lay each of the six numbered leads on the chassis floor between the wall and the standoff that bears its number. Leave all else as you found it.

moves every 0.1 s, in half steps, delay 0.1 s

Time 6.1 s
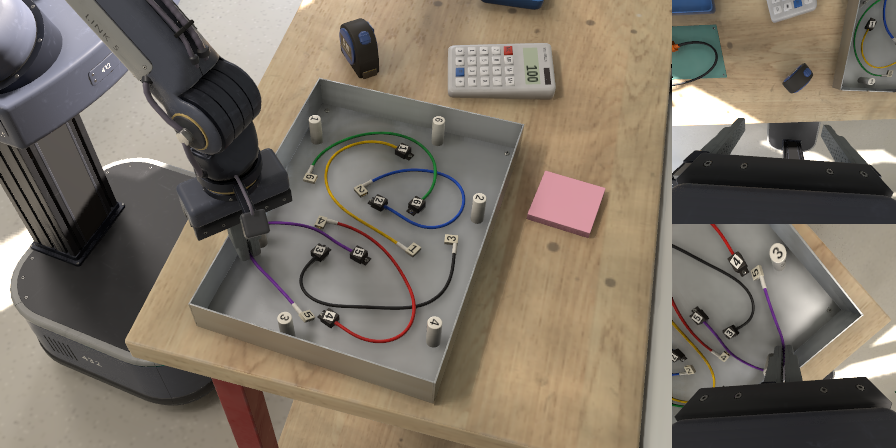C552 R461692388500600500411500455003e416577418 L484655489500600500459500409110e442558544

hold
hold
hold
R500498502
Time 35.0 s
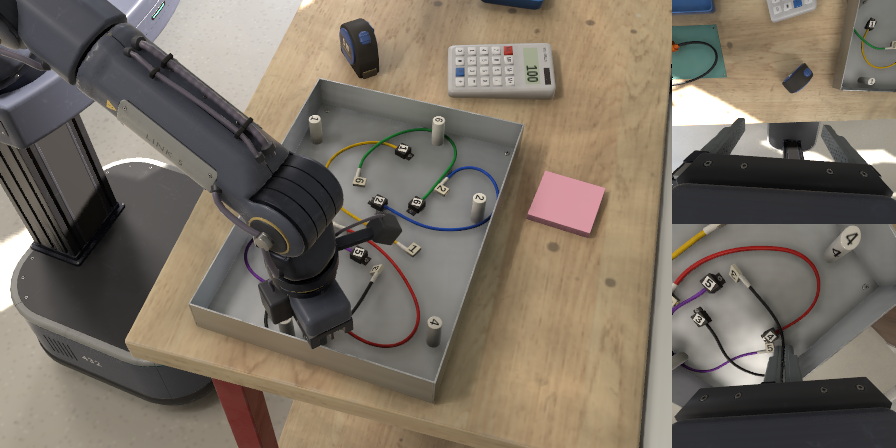C552 R481694361500600500545500411003e421601399 L484655489500600500459500409110e442558544

hold
hold
hold
hold
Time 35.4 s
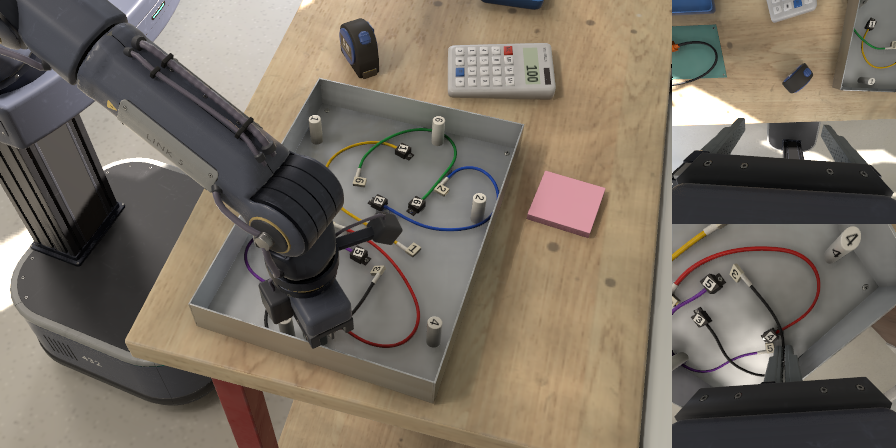C552 R481694361500600500545500411003e421601399 L484655489500600500459500409110e442558544

hold
hold
hold
hold
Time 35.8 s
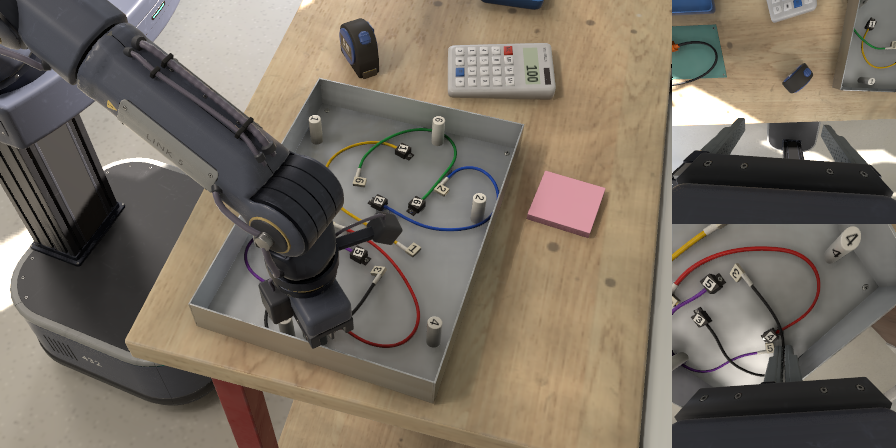C552 R481694361500600500545500411003e421601399 L484655489500600500459500409110e442558544

hold
hold
hold
hold
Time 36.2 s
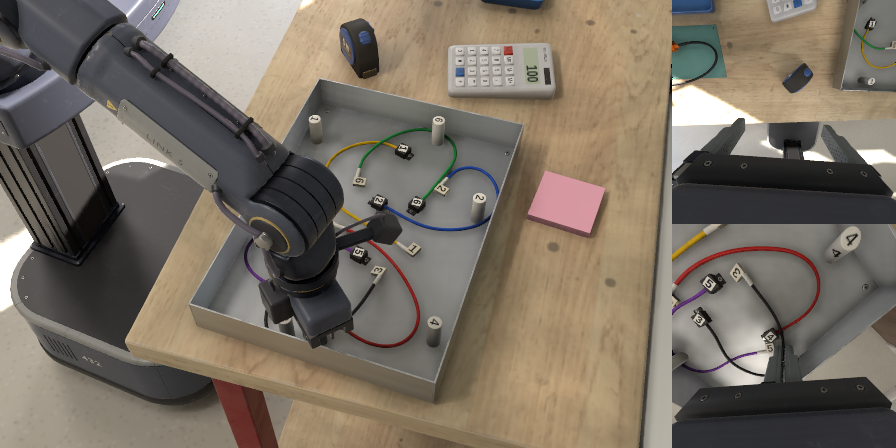C552 R481694361500600500545500411003e421601399 L484655489500600500459500409110e442558544

hold
hold
hold
hold
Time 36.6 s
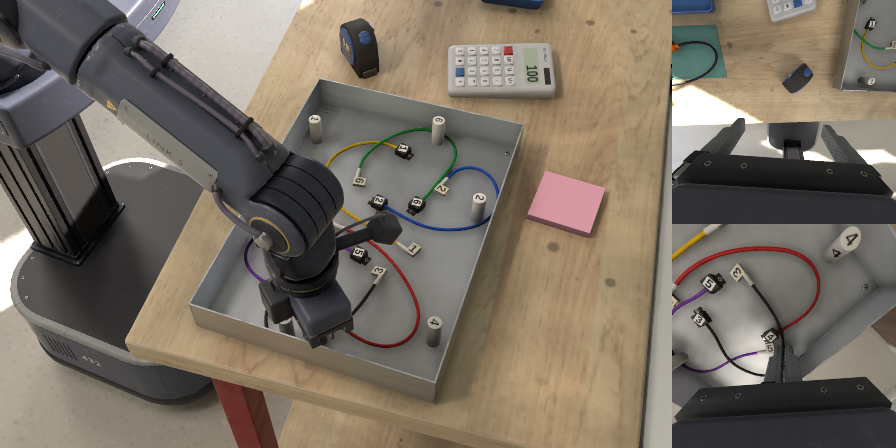C552 R481694361500600500545500411003e421601399 L484655489500600500459500409110e442558544

hold
hold
hold
hold
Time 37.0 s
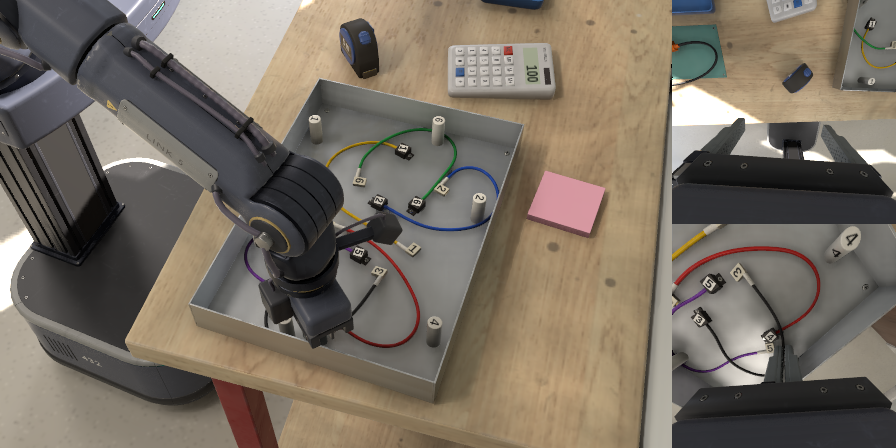C552 R481694361500600500545500411003e421601399 L484655489500600500459500409110e442558544

hold
hold
hold
hold
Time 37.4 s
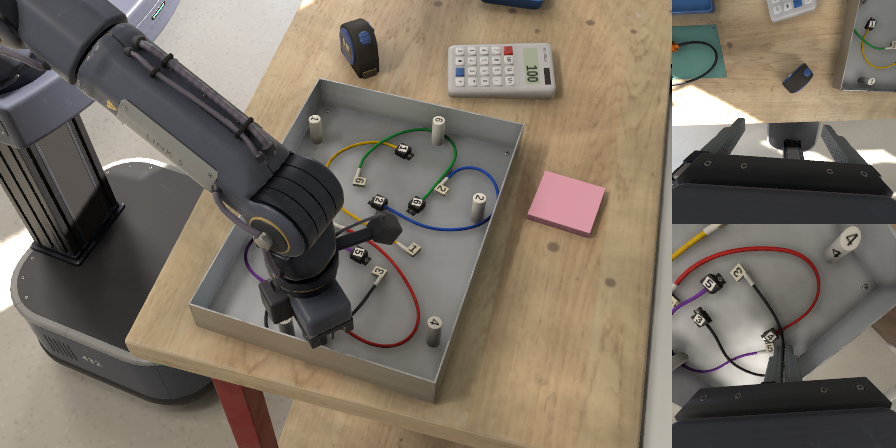C552 R481694361500600500545500411003e421601399 L484655489500600500459500409110e442558544

hold
hold
hold
hold
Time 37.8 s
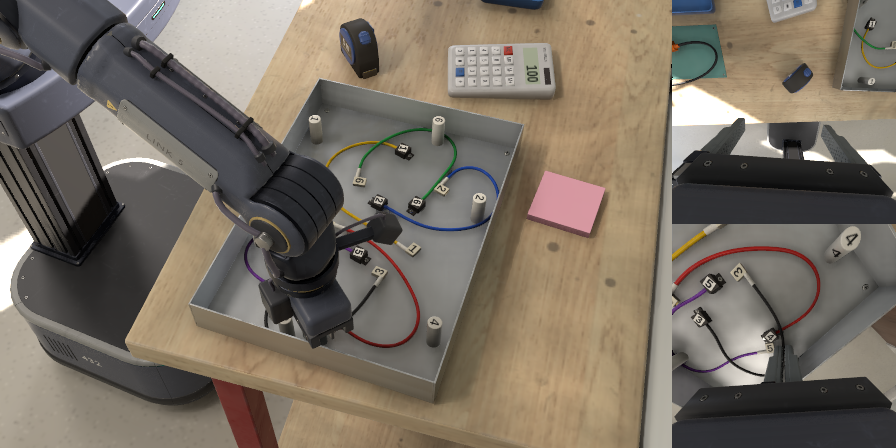C552 R481694361500600500545500411003e421601399 L484655489500600500459500409110e442558544

hold
hold
hold
hold
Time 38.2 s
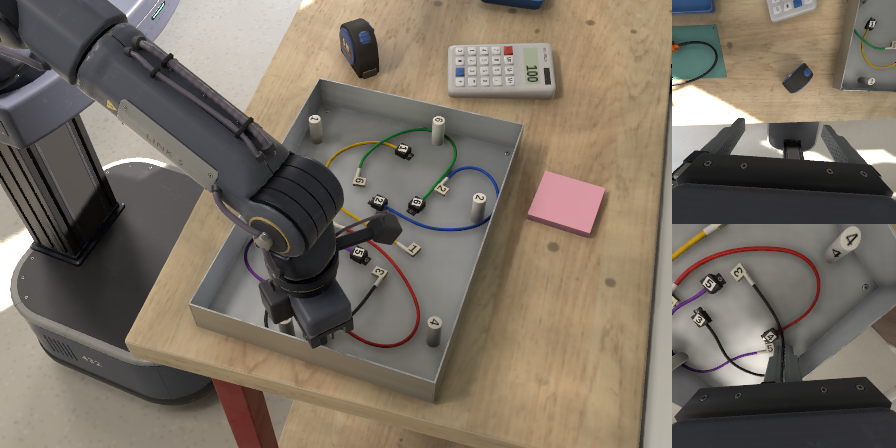C552 R481694361500600500545500411003e421601399 L484655489500600500459500409110e442558544

R498498502500500500510
R498498502500500500508
hold
hold
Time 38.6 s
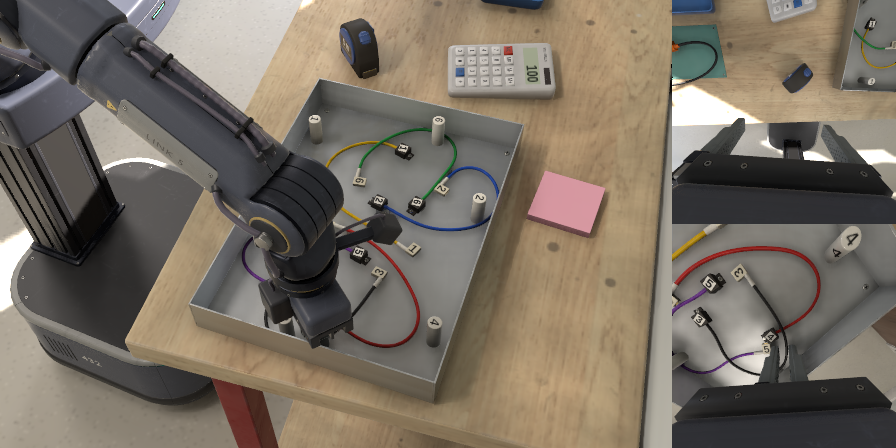C552 R480694361500600500545500411013e421601399 L484655489500600500459500409110e442558544

R500496502
R502484502
R504468504
R504448506
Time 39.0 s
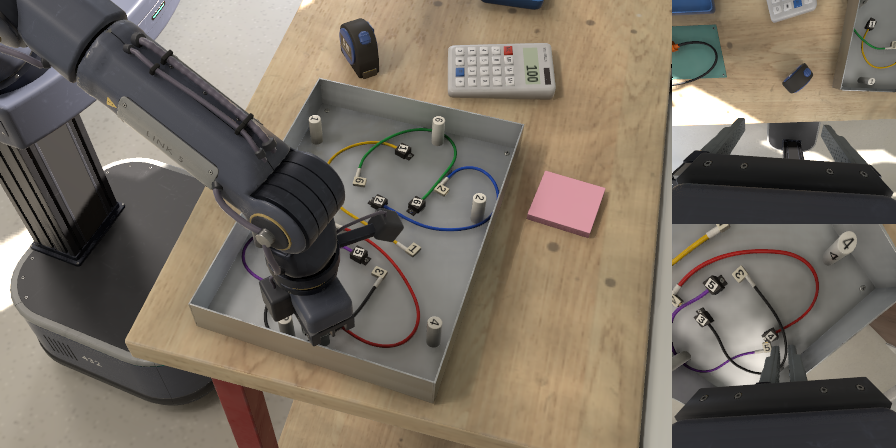C552 R481690361500600500545500411011e420599400 L484655489500600500459500409110e442558544

R502434506500502500500
R499440514500510500500
R501458526500520500500
R502478538500528500500e507474528
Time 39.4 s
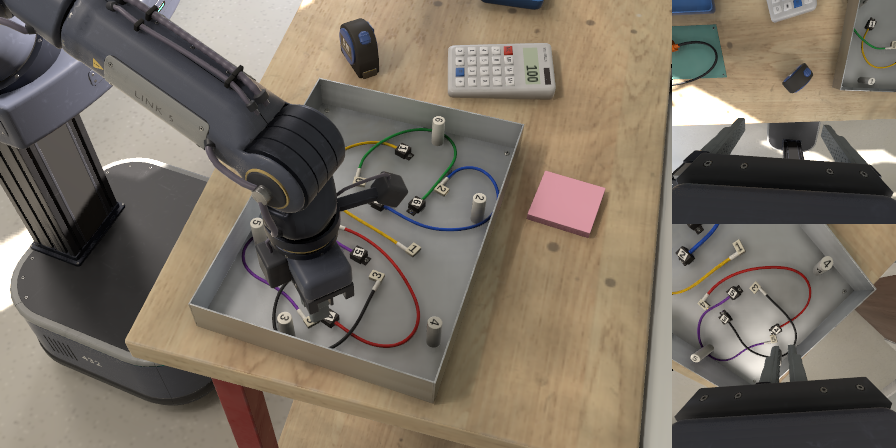C552 R482680363500600500541500409011e419594402 L484655489500600500459500409110e442558544

R504490544500534500503e510478531
R506498546500536500500e509484524
R506500546500538500500
R504502546500536500500
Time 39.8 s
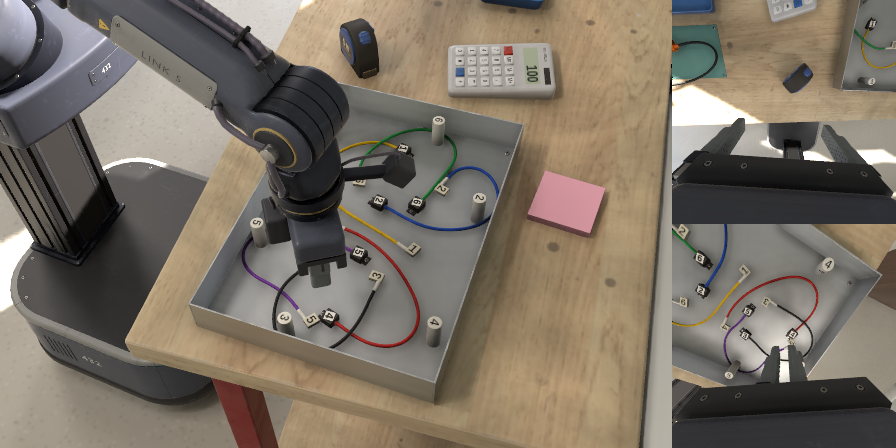C552 R483678374501600500512500401014e420588409 L484655489500600500459500409110e442558544

R502502544500536502500
R504500544500536500500
R506500546500536500500
R506500546500536500500
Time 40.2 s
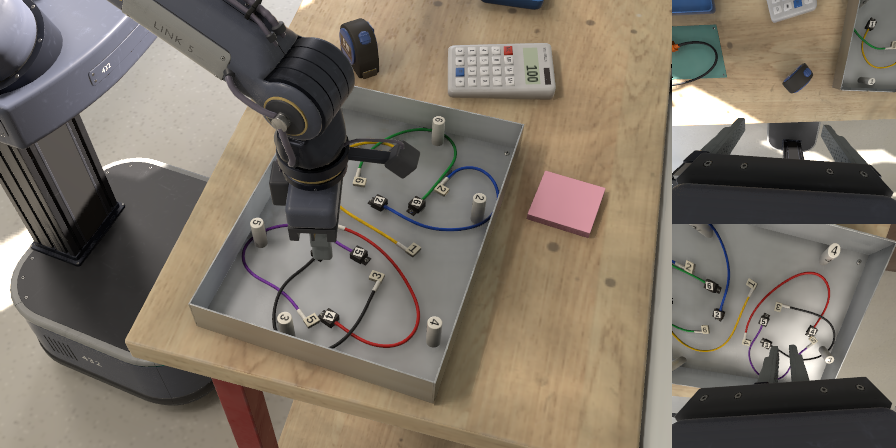C552 R484679384500600500484500401014e421584415 L484655489500600500459500409110e442558544

R504502544500536500503
R504502544500536500500
R504500544500536500504
R504502546500536500500
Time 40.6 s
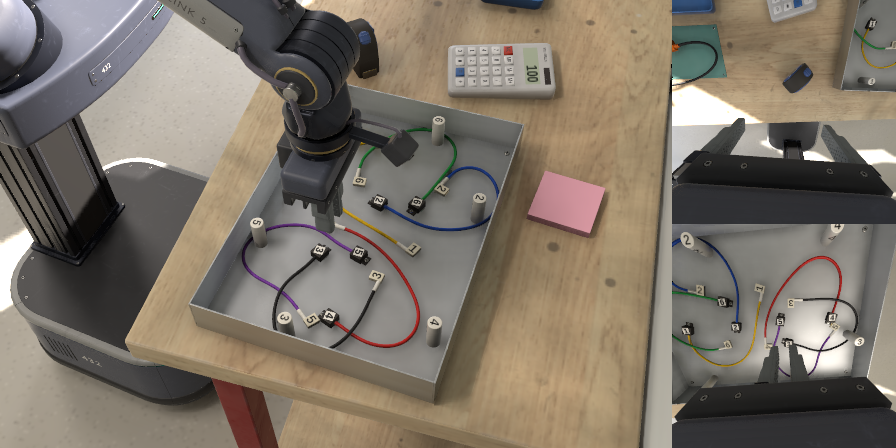C552 R486679393500600500457500410018e423582421 L484655489500600500459500409110e442558544

R504502546500536500500
R504502546500536500500
R504500544500534500500
R504500540500532500500
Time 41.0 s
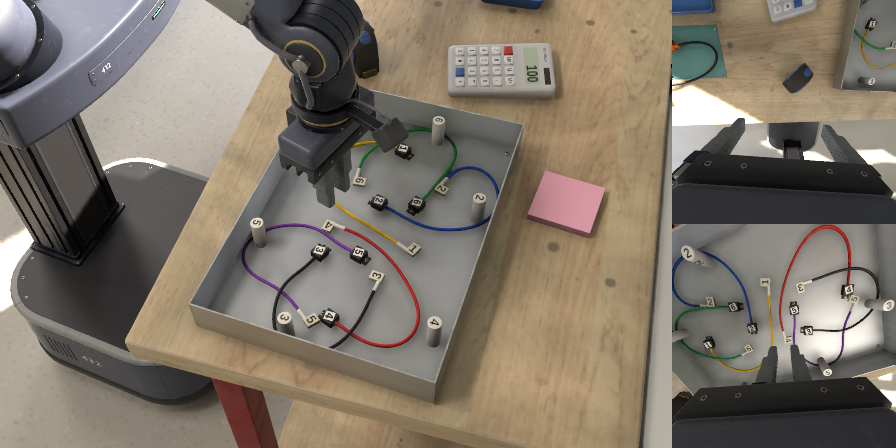C552 R487680403500600500434500425018e425580428 L484655489500600500459500409110e442558544

R502500534500528500503
R501500522500516500500
hold
hold
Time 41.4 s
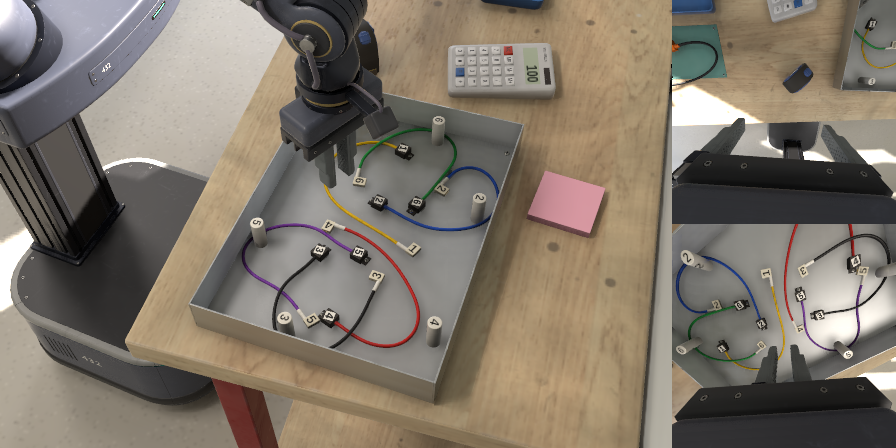C552 R488680408500600500425499434021e425579432 L484655489500600500459500409110e442558544

hold
hold
hold
R498514500
R500530500
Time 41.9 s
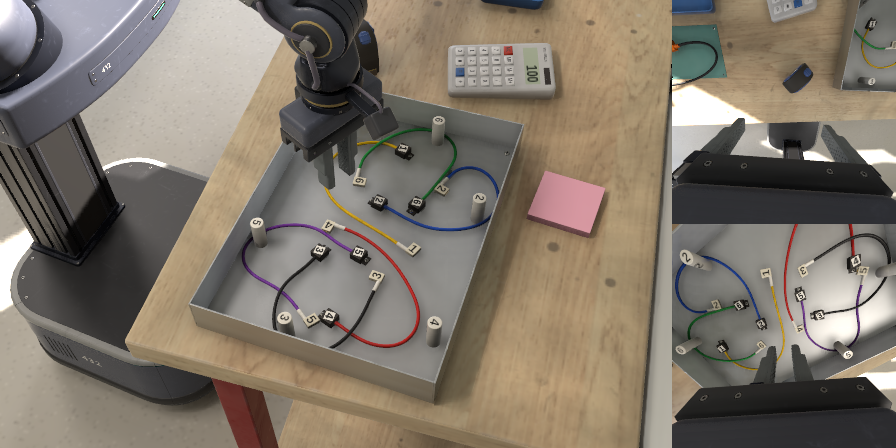C552 R488681408500600500425500434021e426580431 L484655489500600500459500409110e442558544

R500548502
R500554502500500498500
R498548500
R498534500
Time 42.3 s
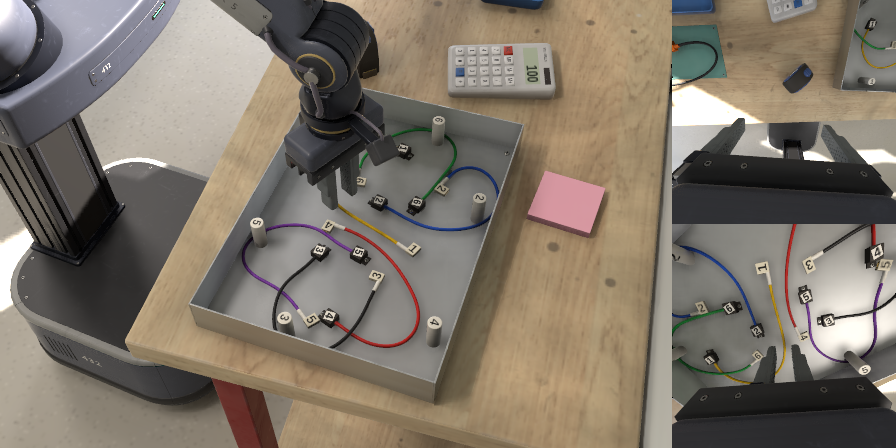C552 R488692408500600500425500434021e430585430 L484655489500600500459500409110e442558544

R498518502
hold
hold
R498498500500500500479
hold
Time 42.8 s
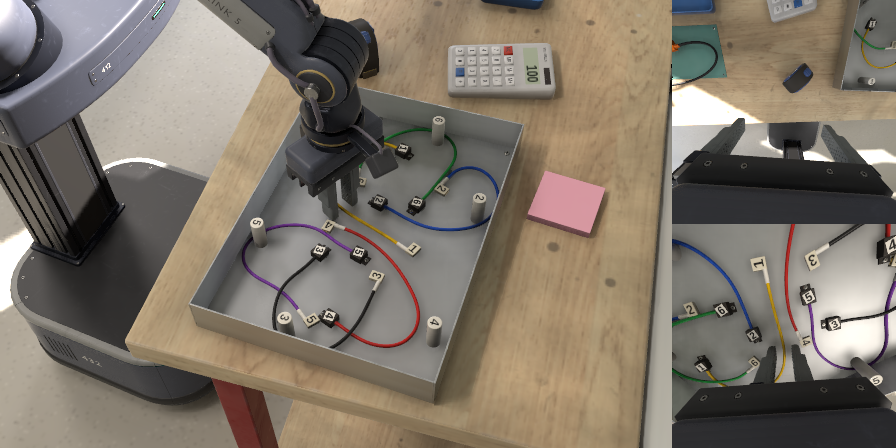C552 R488695408500600500425500434021e431586430 L484655489500600500459500409110e442558544

hold
hold
hold
hold
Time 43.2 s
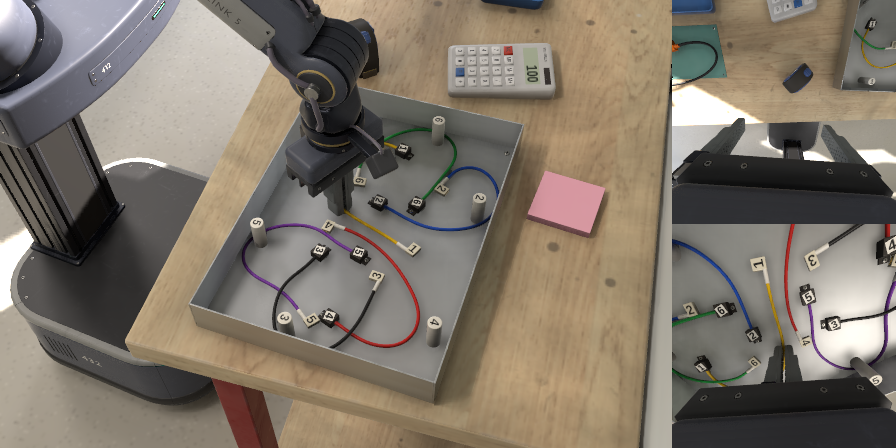C552 R488695408500600500425500434003e431586430 L484655489500600500459500409110e442558544

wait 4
R500498500
hold
hold
hold
R498484502
R496464504
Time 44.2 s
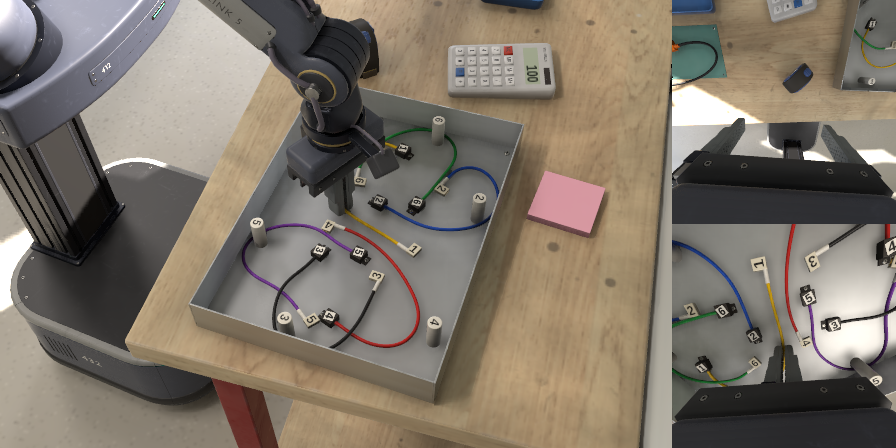C552 R488695408500600500425500434003e431586430 L484655489500600500459500409110e442558544

R491442516500506500500
R484428531500510500500
R482420541500512500500
R478420547500514500500
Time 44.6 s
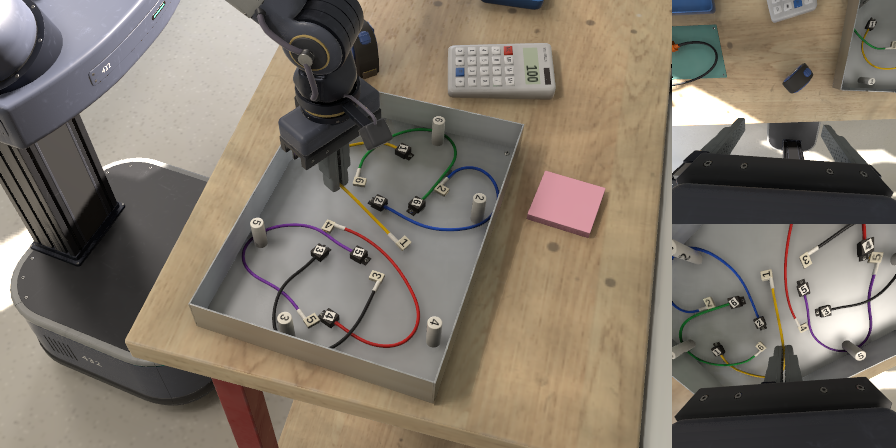C552 R486682412500600500422500437003e423576435 L484655489500600500459500409110e442558544

R475436553500516502500
R475458555500516502500
R477476549500514500500
R480492541500510500500
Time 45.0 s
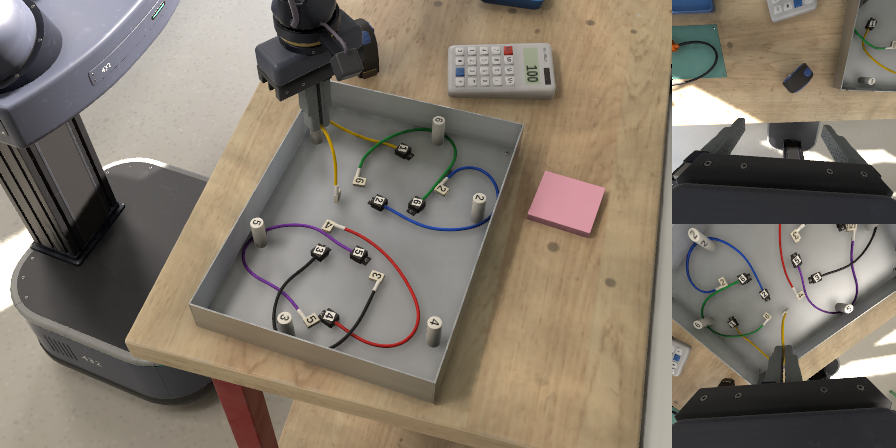C552 R481669424500600500415500447003e416568442 L484655489500600500459500409110e443558543

R480508537500510500500
R482520533500510500500
R487534519
R494548506500502500500
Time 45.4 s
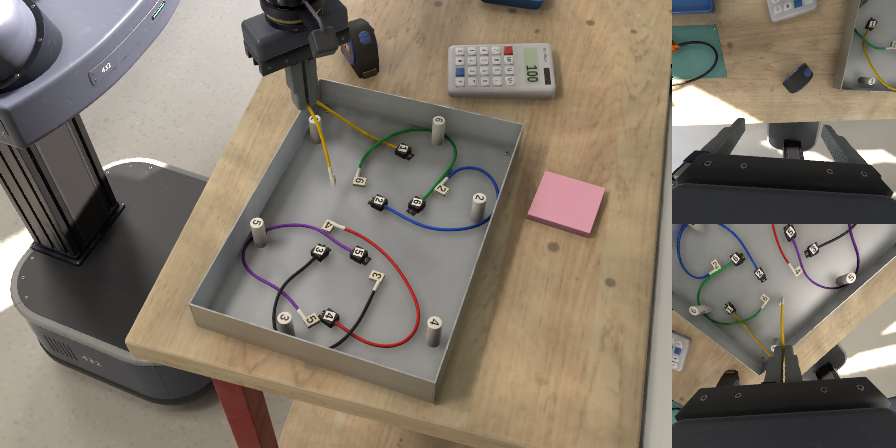C552 R478672431500600500412500453003e416568445 L484655489500600500459500409110e443558543

R498556496
R498562494
R500558494
R502554496
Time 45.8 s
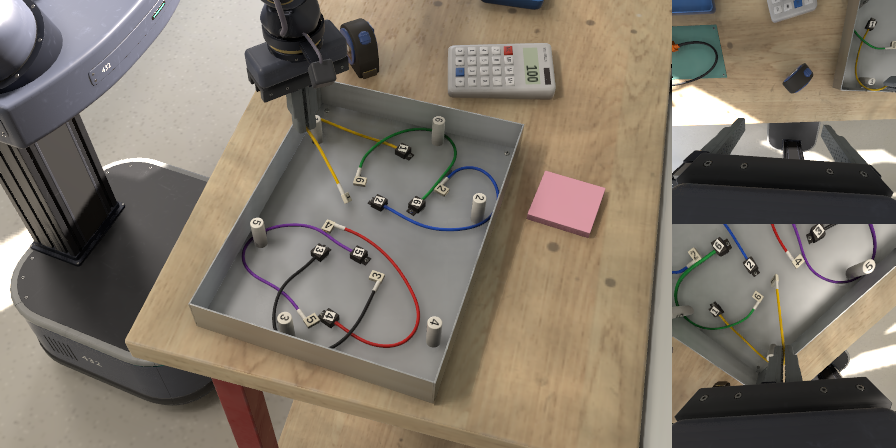C552 R477685431500600499411499454003e423573444 L484655489500600500459500409110e443558543

R502544496
R502534498
R500520498
hold
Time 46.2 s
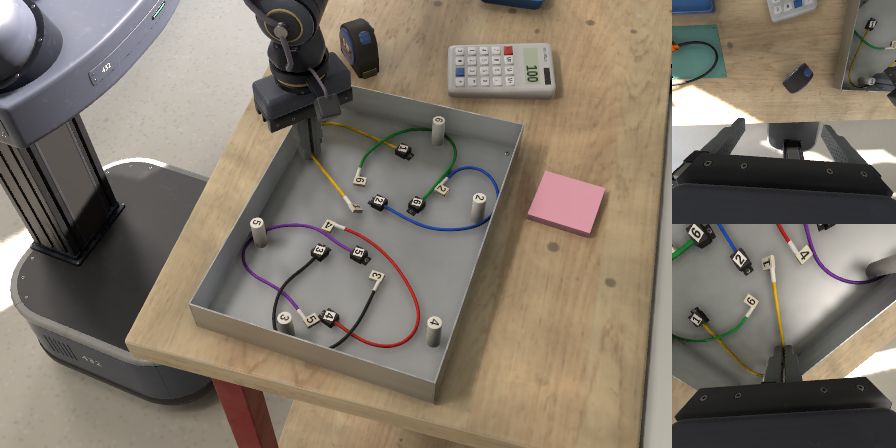C552 R478694430500600500411500454003e427578443 L484655489500600500459500409110e442558544

hold
hold
hold
hold
